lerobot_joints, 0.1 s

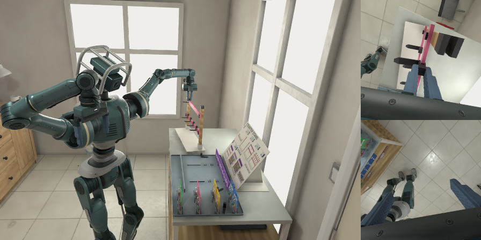R joints 166 57 -128 97 -50 115 -145, 333 -338 509, 1 0 -100, 0 -100 0, 110. L joints 23 118 -66 44 136 -85 -116, 98 799 310, 1 1 -100, 72 69 1, 12. Torso joints 491. Base. Camera 1034 -897 933, -47 79 -38, 85 52 3
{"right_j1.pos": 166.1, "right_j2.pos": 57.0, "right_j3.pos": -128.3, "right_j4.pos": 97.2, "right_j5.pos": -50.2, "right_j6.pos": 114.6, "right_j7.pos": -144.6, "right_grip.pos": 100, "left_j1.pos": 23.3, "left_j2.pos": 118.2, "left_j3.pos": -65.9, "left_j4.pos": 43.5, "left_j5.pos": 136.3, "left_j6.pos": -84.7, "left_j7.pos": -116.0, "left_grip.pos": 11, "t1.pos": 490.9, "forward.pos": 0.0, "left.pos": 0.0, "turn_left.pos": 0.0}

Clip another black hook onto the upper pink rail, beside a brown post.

{"right_j1.pos": 166.1, "right_j2.pos": 57.0, "right_j3.pos": -128.3, "right_j4.pos": 97.2, "right_j5.pos": -50.1, "right_j6.pos": 114.5, "right_j7.pos": -144.5, "right_grip.pos": 100, "left_j1.pos": 23.5, "left_j2.pos": 117.9, "left_j3.pos": -66.1, "left_j4.pos": 43.5, "left_j5.pos": 136.2, "left_j6.pos": -84.4, "left_j7.pos": -116.0, "left_grip.pos": 0, "t1.pos": 490.9, "forward.pos": 0.0, "left.pos": 0.0, "turn_left.pos": 0.0}
